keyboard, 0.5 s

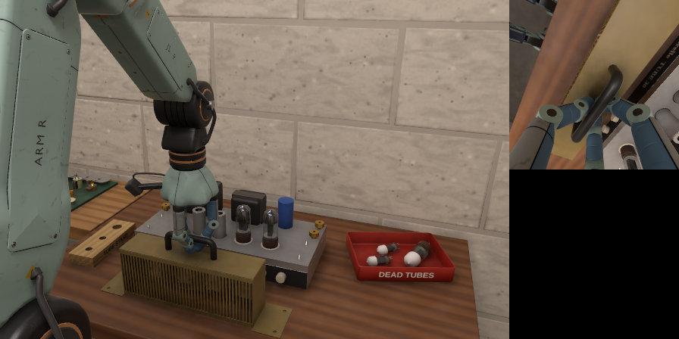R -108 408 681, 0 100 1, 35 -1 94, 1, tips 0 -8 147, 8 5 147, -6 4 148. Base. Camera 1408, 0 37 93, 100 0 0

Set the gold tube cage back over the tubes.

> r21 z8 thumb 0 14 -8 index -17 -11 -12 middle 19 -11 -13
